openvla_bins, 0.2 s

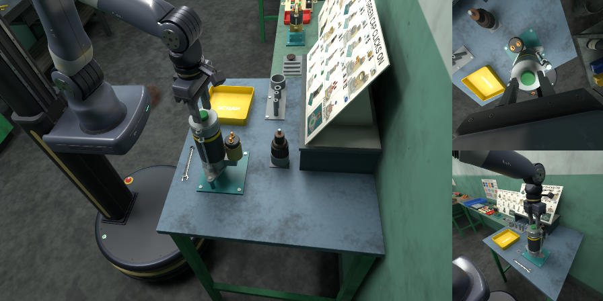R -61 -98 795, 13 64 76, -41 73 -54, 42. Base. Camera 793, -14 -63 -76

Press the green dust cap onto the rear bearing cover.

122 115 115 128 125 122 97 128 128 128
